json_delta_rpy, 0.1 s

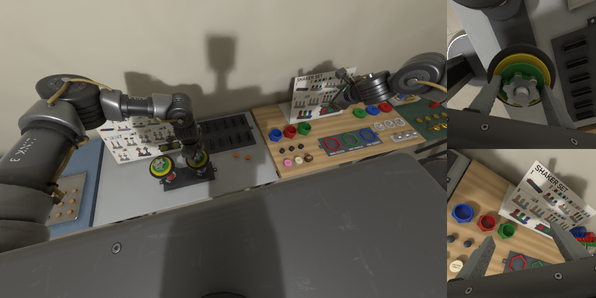R 485 -583 405, 62 -24 -75, 44 -68 59, 84. L 434 35 237, 0 0 -100, 84 -54 0, 61. Base. Head -14 62. Camera 113 -16 861, 46 -11 -88, -24 -97 0

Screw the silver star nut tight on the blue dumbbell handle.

{"left": {"position": {"x": -0.5, "y": -0.4, "z": -0.1}, "rotation": {"roll": 0.2, "pitch": -0.1, "yaw": 11.6}}}
